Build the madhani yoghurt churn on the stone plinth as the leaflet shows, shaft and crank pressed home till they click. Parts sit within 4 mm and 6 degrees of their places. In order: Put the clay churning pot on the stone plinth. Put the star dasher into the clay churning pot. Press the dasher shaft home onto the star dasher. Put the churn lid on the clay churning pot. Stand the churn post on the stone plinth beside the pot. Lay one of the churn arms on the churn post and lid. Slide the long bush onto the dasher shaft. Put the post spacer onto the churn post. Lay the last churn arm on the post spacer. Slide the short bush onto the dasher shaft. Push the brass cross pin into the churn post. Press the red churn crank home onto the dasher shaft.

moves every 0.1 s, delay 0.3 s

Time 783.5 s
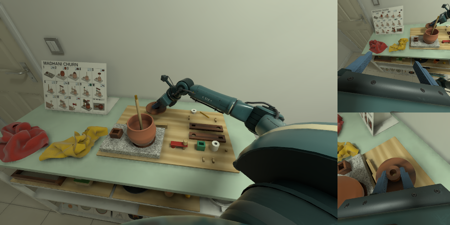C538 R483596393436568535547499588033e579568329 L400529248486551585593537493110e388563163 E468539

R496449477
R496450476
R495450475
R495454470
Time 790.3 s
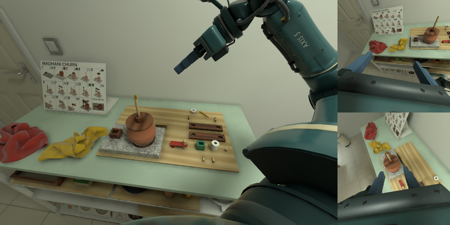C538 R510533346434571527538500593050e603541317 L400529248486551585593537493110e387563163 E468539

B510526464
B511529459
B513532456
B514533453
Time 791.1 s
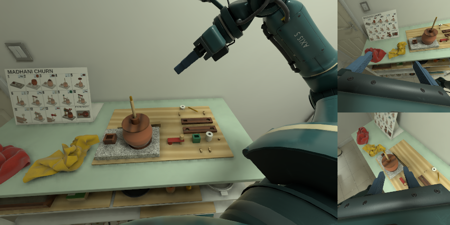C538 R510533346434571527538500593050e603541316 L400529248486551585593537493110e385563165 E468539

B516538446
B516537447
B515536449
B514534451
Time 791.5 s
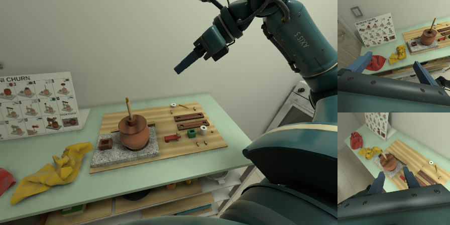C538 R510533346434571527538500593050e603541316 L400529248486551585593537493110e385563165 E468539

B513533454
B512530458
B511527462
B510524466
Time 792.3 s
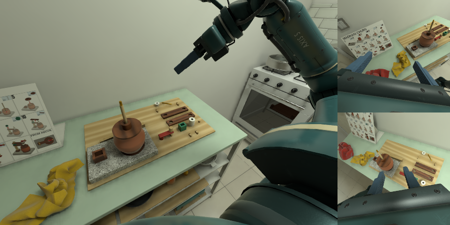C538 R510533346434571527538500593050e603541317 L400529248486551585593537493110e386563164 E468539

B501504494
hold
hold
hold
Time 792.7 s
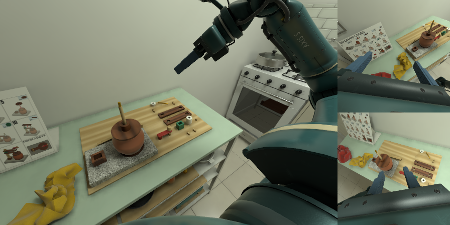C538 R510533346435571527538500593050e603541318 L400529248486551585593537493110e388563163 E468539

L488497503503500496460
L475495506506500491460
L462497510508501487460
L454501515509502485460
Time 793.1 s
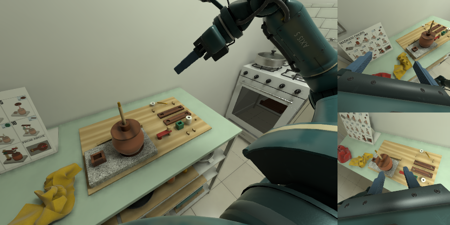C538 R510533346434571527538500593050e603541318 L398528248487550586593536494107e388564163 E468539

L453508520509502484460
L456514524509502484460
L462520529507503485465
L468523534506504487500
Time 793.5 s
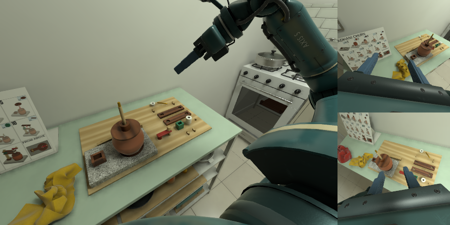C538 R510533346434571527538500593050e603541318 L380529254499541591599515494071e390569164 E468539

L475523540504505489500e490485505
L483523544503506490500e486475506
L492520541502505492500e485468506
L497516535501504494500e487477511
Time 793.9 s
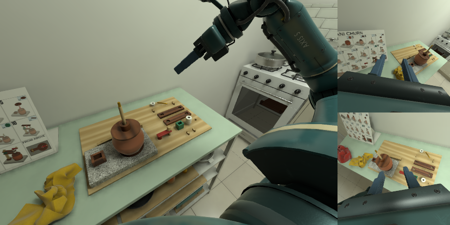C538 R510533346435571527538500593050e603541318 L366538268512532594599496489036e388568166 E468539

L500514532500504495500e488494522
L505514537500506495500e489514537
L511517544499507496500e491524547
L517517548499508497500e493522551
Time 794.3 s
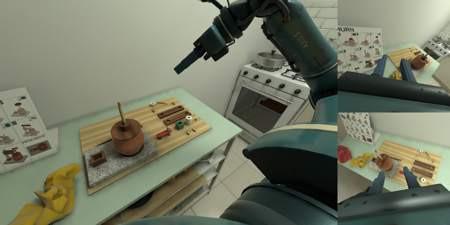C538 R510533346434571527538500593050e603541318 L363546284521529593597486482036e382560171 E468539

L521517548498509498500
L525517547498509499500
L528517545498509500500
L531517543498509500500
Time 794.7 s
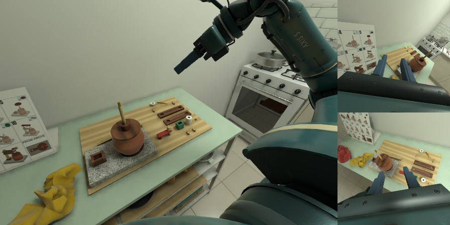C538 R510533346435571527538500593050e603541318 L368553303534529589594480471036e379568192 E468539

L534516541497509501500
L536516539497510503500
L538516537498510504500
L539517534498510504500
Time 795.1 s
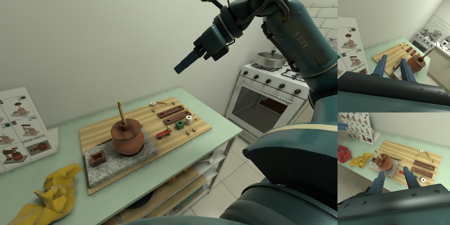C538 R510532346435571527538500593050e603541318 L381561322546532583589479459036e381572212 E468539

L541517532497510505500
L542517530497510506500
L544517529497511507500
L545518527498512508500
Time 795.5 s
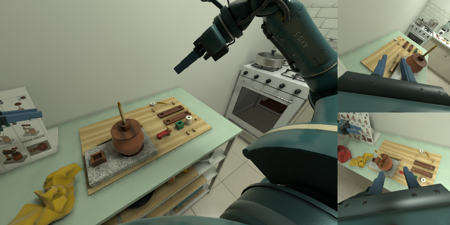C538 R510532346435571527538500593050e603541318 L397568337556538573583482447036e386572229 E468539

L546519524498512508500
L546520522498512510500
L546520520498512511500
L543526517498512512500
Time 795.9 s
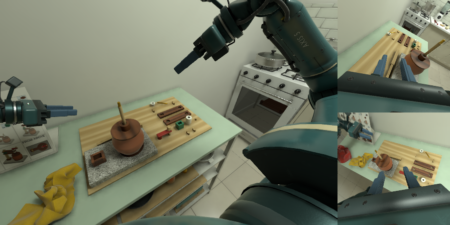C538 R510533346435571527538500593050e603541318 L417576349563547561574488433036e393570244 E468539

L538532514498511512500
L525540509499508508500
L510548504
L501547500
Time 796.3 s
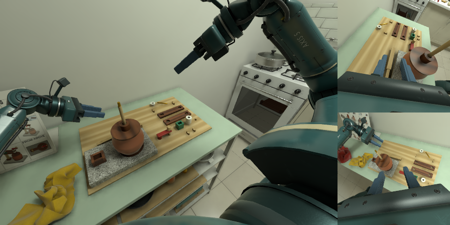C538 R510533346435571527538500593050e603541318 L435588357564560548562497421036e403567257 E468539

L499536499
L500520500
L500508500
hold
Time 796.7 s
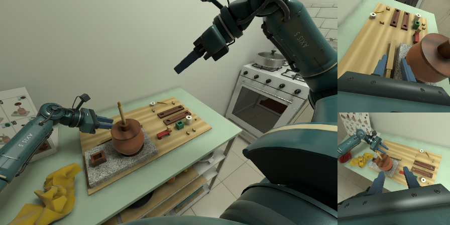C538 R510532346435571527538500593050e603541318 L438606358564562546559499420036e409573258 E468539

hold
L501506502500499501490
L502511503
L503514504499499501500
L502512503499499501500
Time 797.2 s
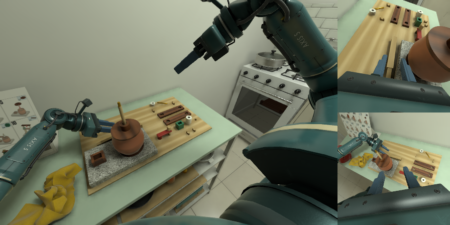C538 R510532346434571527538500593050e603541318 L437608358563562546560499420036e409574258 E468539

L502507502
hold
hold
hold
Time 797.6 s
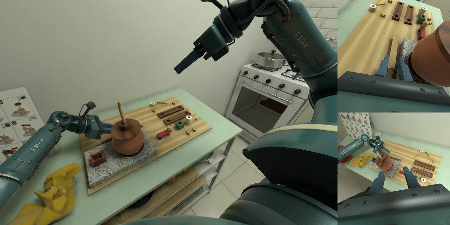C538 R510533346435571527538500593050e603541318 L439613359562563546561499421026e412574260 E468539

L500501500
L500503500
L501505501
L501506501
L501505501
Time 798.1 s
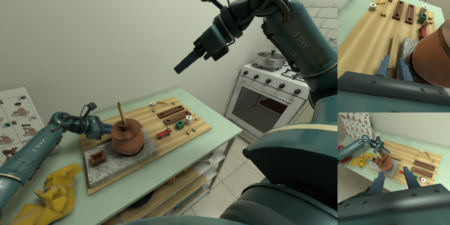C538 R510532346434571527538500593050e603541318 L439614360562564547561499421026e412575260 E468539

L501505501
L501505501
L501506501
L501506501
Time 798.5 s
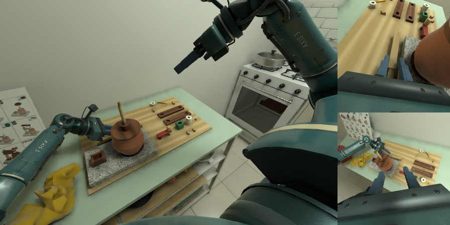C538 R510532346435571527538500593050e603541318 L439617360562564547561499421026e413575260 E468539

L501506500
L501505500
L502505501
L502505501
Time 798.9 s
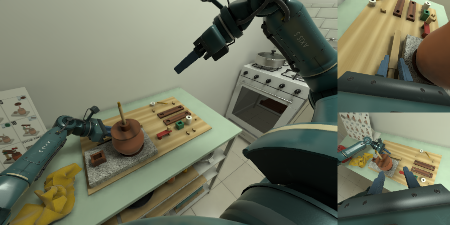C538 R510532346434571527538500593050e603541318 L439619360562564547561499421026e415575261 E468539

L501504501
hold
hold
L499500500500500500474
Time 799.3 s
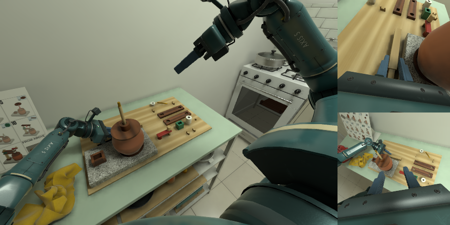C538 R510532346434571527538500593050e603541318 L440621360562564546561499421026e416576261 E468539

hold
L500500500
hold
hold
hold
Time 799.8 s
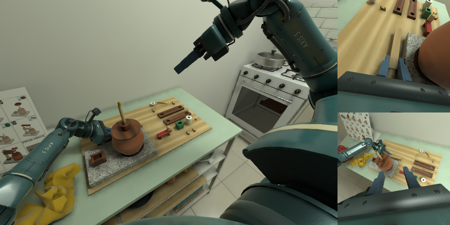C538 R510532346434571527538500593050e603541318 L440621361562564546561499421021e416576262 E468539

L500487500
L500471499499499500500
L499453498497497499500
L498443495495494496500e481488494
L497438492491489493500
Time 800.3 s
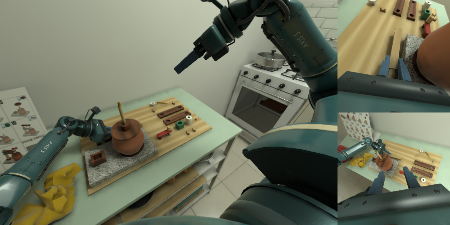C538 R510533346434571527538500593050e603541318 L440616361561564547561499421021e413574261 E468539

L496443490487484491500
L495458488484481490500
L494475487483479488500
L494488486482478488500
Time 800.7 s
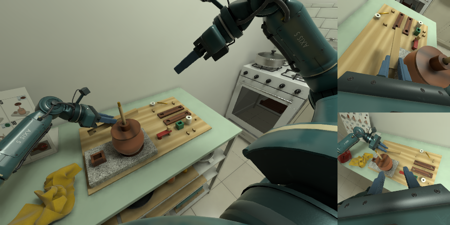C538 R510533346434571527538500593050e603541318 L439591358559564548572484433021e405568258 E468539

L494494486482478488500
L495497486482478488500
L494498486482478488500
L494498486482478488500
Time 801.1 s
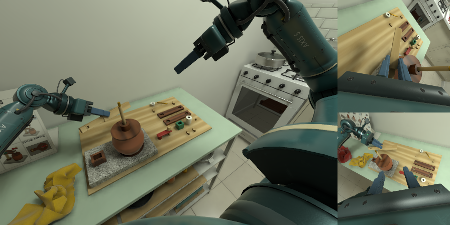C538 R510533346434571527538500593050e603541318 L436583352555567550583457465021e399566253 E468539

L494498486482477488500
L495497486483477488500
L494497486483478488500
L494498486482478487500
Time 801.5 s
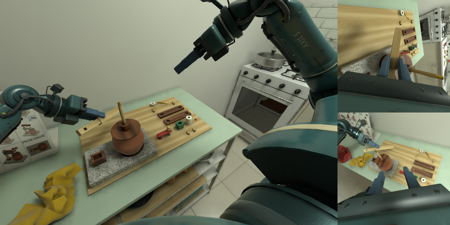C538 R510533346434571527538500593050e603541318 L434583346551570549578438506021e395566249 E468539

L494498486482478487500
L494497485482478488500
L495497485482478488500
L495497486482478488500
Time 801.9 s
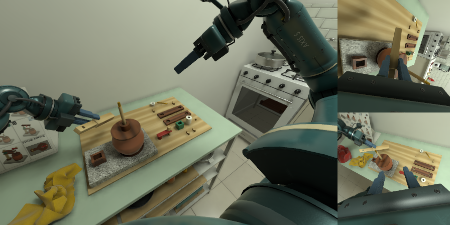C538 R510533346434571527538500593050e603541318 L432582340549573547557432546021e391566245 E468539

L495498486482478488500
L495497485483478488500e497501495
L495497485482478488500
L495498485482478488500
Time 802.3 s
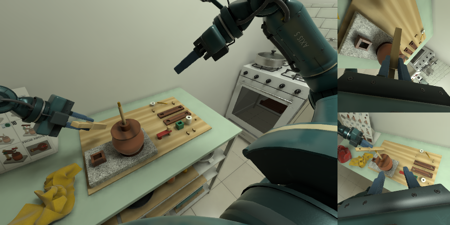C538 R510533346434571527538500593050e603541318 L429580334548576543525441577021e389565242 E468539

L495497485482478488500
L494498485482478488500
L495499486483479488500
L495501486483479489500
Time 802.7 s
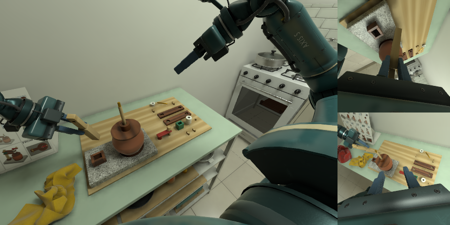C538 R510533346434571527538500593050e603541318 L427579327548578539488462592021e387565238 E468539

L496503487484480490500
L497505489487484492500
L498505492491489494500
L499503496495494496500
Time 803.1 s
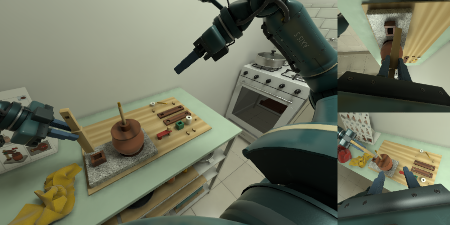C538 R510533346434571527538500593050e603541318 L425580321550579535455490589021e385566235 E468539

hold
hold
hold
L506501506499500500500
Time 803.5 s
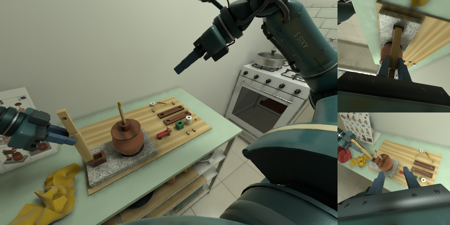C538 R510533346435571527538500593050e603541318 L425581319552579533446500584021e385566233 E468539

L512501511497499499500
L514503511497498499500
L510504508498499500500
L506506504
L502505502
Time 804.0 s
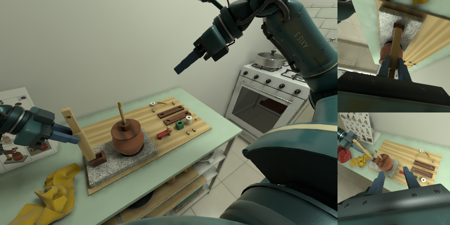C538 R510533346435571527538500593050e603541318 L428582322552579531445503583021e387566237 E468539

L500504501
L500502501
L500502503
L501500504
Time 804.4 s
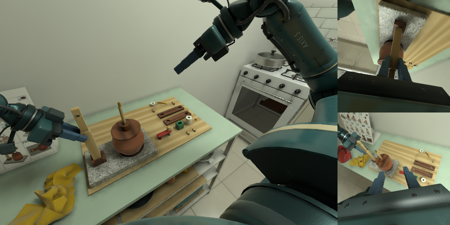C538 R510533346434571527538500593050e603541318 L430584324552580531445504583021e388567238 E468539

L500500501502499499500
L500501498505499499500
L499502495506500498500
L499503495506500499500
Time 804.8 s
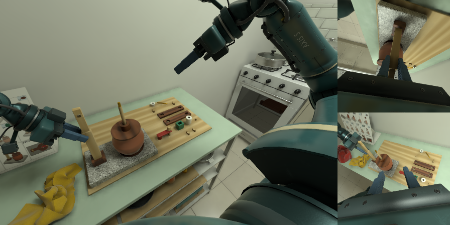C538 R510533346434571527538500593050e603541318 L430584325552580530445505583021e388567239 E468539

hold
L500500499
hold
L500500500
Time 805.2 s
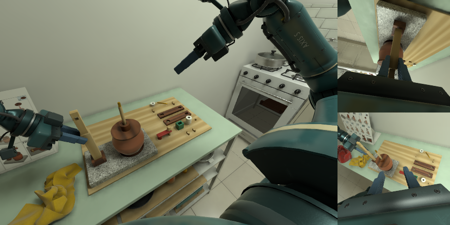C538 R510533346434571527538500593050e603541318 L430586322553577536444500583021e387569234 E468539

L500501500
L500506500
L500511500
L500512500500500499500
L500510500500500499515
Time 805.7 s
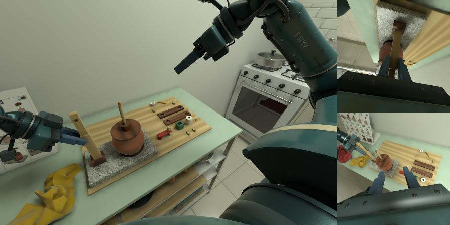C538 R510533346434571527538500593050e603541318 L430586322553577536444499583021e387570234 E468539

L500506500
hold
hold
hold
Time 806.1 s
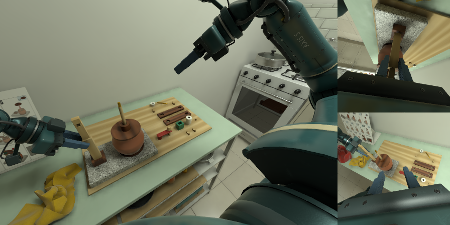C538 R510533346434571527538500593050e603541318 L430591322553577536444500583034e387572233 E468539

hold
L493491496
L485479491
L476466485
L472459481501502502500
